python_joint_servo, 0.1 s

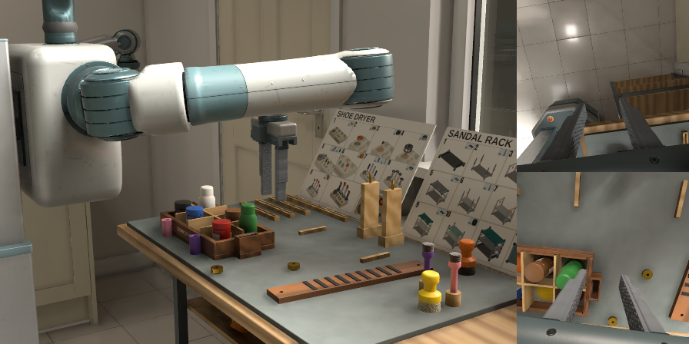R joints 96 29 -95 120 -87 85 -86, 488 -75 156, 0 1 -100, -4 -100 -1, 54. L joints 111 93 -96 123 -83 103 -59, 385 531 224, 0 0 -100, 100 0 0, 54. Torso joints 678. Base. Camera -323 -1366 541, 50 84 -22, 86 -52 -1
right.servo_j([1.667, 0.499, -1.651, 2.101, -1.518, 1.486, -1.501])
right.gripper.move(0.054)
left.servo_j([1.931, 1.617, -1.671, 2.139, -1.444, 1.795, -1.035])
left.gripper.move(0.054)
torso.move(0.678)
base.move(0.000, 0.000, 0.000)

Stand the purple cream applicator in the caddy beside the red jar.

right.servo_j([1.669, 0.666, -1.649, 2.088, -1.514, 1.511, -1.678])
